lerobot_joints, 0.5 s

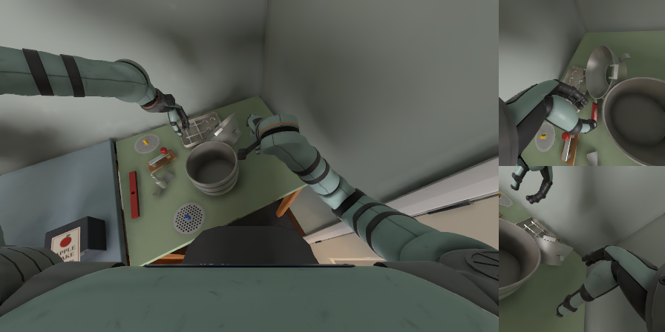R joints 36 12 -38 125 45 -123 81, 428 -12 234, 20 6 -98, 95 26 20, 81, tips 13 -10 103, 18 89 104, 3 90 105. L joints 99 71 -109 107 105 -50 68, 472 222 219, -35 -16 -92, -94 8 34, 30, tips 13 -18 104, 20 -60 106, 5 -60 105. Torso joints 309. Base. Camera 94 1 641, 49 0 -87, 0 -100 0
{"right_j1.pos": 35.8, "right_j2.pos": 12.5, "right_j3.pos": -38.0, "right_j4.pos": 124.7, "right_j5.pos": 45.2, "right_j6.pos": -123.1, "right_j7.pos": 81.4, "right_grip.pos": 100, "right_thumb_x.pos": 12.7, "right_thumb_y.pos": -10.4, "right_thumb_z.pos": 103.3, "right_index_x.pos": 17.8, "right_index_y.pos": 89.0, "right_index_z.pos": 104.3, "right_middle_x.pos": 3.4, "right_middle_y.pos": 89.6, "right_middle_z.pos": 105.3, "left_j1.pos": 99.3, "left_j2.pos": 71.2, "left_j3.pos": -109.3, "left_j4.pos": 107.2, "left_j5.pos": 104.7, "left_j6.pos": -50.1, "left_j7.pos": 68.3, "left_grip.pos": 37, "left_thumb_x.pos": 12.6, "left_thumb_y.pos": -18.3, "left_thumb_z.pos": 104.4, "left_index_x.pos": 19.6, "left_index_y.pos": -60.4, "left_index_z.pos": 105.7, "left_middle_x.pos": 5.5, "left_middle_y.pos": -60.4, "left_middle_z.pos": 105.1, "t1.pos": 309.3, "forward.pos": 0.0, "left.pos": 0.0, "turn_left.pos": 0.0}

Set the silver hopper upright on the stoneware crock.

{"right_j1.pos": 35.8, "right_j2.pos": 12.5, "right_j3.pos": -38.0, "right_j4.pos": 124.7, "right_j5.pos": 45.2, "right_j6.pos": -123.1, "right_j7.pos": 81.4, "right_grip.pos": 100, "right_thumb_x.pos": 12.6, "right_thumb_y.pos": -10.3, "right_thumb_z.pos": 103.3, "right_index_x.pos": 17.8, "right_index_y.pos": 89.0, "right_index_z.pos": 104.3, "right_middle_x.pos": 3.4, "right_middle_y.pos": 89.6, "right_middle_z.pos": 105.3, "left_j1.pos": 90.4, "left_j2.pos": 74.5, "left_j3.pos": -100.4, "left_j4.pos": 103.5, "left_j5.pos": 113.7, "left_j6.pos": -44.1, "left_j7.pos": 32.7, "left_grip.pos": 37, "left_thumb_x.pos": 12.8, "left_thumb_y.pos": -18.3, "left_thumb_z.pos": 104.4, "left_index_x.pos": 19.6, "left_index_y.pos": -60.3, "left_index_z.pos": 105.7, "left_middle_x.pos": 5.5, "left_middle_y.pos": -60.3, "left_middle_z.pos": 105.1, "t1.pos": 309.3, "forward.pos": 0.0, "left.pos": 0.0, "turn_left.pos": 0.0}
